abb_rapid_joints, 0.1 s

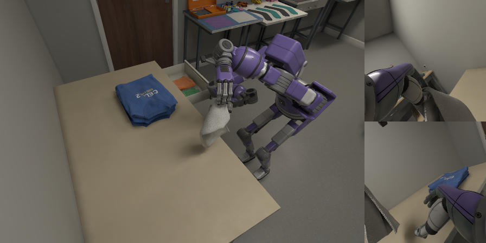R joints 99 20 -69 132 -12 -115 134, 556 -9 918, 80 43 -41, 54 -82 18, 63, tips 15 7 125, 21 87 126, 4 84 126, -12 85 121. L joints 163 -9 -100 31 47 -108 73, 678 114 1165, 27 47 -84, -44 -72 -54, 1, tips 16 -40 123, 20 -56 126, 4 -55 124, -13 -50 122. Torso joints 220. Base. Camera 1108 576 1697, -34 -59 -73, -88 48 2
T_ROB_R: MoveAbsJ [99.3,20.4,-68.5,132.3,-12.3,-115.2,134.2], vmax, fine, tool0;
T_ROB_R: g_MoveTo 63.3;
T_ROB_R: Set_thumb [14.9,7.2,124.9];
T_ROB_R: Set_index [21.3,86.7,125.9];
T_ROB_R: Set_middle [4.3,84.3,125.5];
T_ROB_R: Set_ring [-12.1,84.7,121.4];
T_ROB_L: MoveAbsJ [163.1,-8.8,-99.8,31.1,46.8,-108.3,72.8], vmax, fine, tool0;
T_ROB_L: g_MoveTo 1.0;
T_ROB_L: Set_thumb [16.3,-39.6,122.9];
T_ROB_L: Set_index [20.4,-56.5,125.7];
T_ROB_L: Set_middle [4.0,-54.6,124.5];
T_ROB_L: Set_ring [-12.9,-50.4,121.9];
Set_torso [219.7];
Set_base [0.0,0.0,0.0];

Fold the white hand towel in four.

T_ROB_R: MoveAbsJ [91.0,13.0,-66.6,128.6,-28.0,-115.1,132.4], vmax, fine, tool0;
T_ROB_R: g_MoveTo 59.1;
T_ROB_R: Set_thumb [14.9,8.9,124.9];
T_ROB_R: Set_index [21.3,84.3,125.9];
T_ROB_R: Set_middle [4.3,81.3,125.5];
T_ROB_R: Set_ring [-12.1,81.7,121.4];
T_ROB_L: MoveAbsJ [162.3,-10.6,-100.8,28.4,45.9,-108.1,73.3], vmax, fine, tool0;
T_ROB_L: g_MoveTo 0.0;
T_ROB_L: Set_thumb [17.8,-56.6,115.9];
T_ROB_L: Set_index [19.9,-43.8,120.4];
T_ROB_L: Set_middle [3.9,-50.3,122.7];
T_ROB_L: Set_ring [-12.9,-50.3,121.9];
Set_base [0.0,-0.1,0.0];
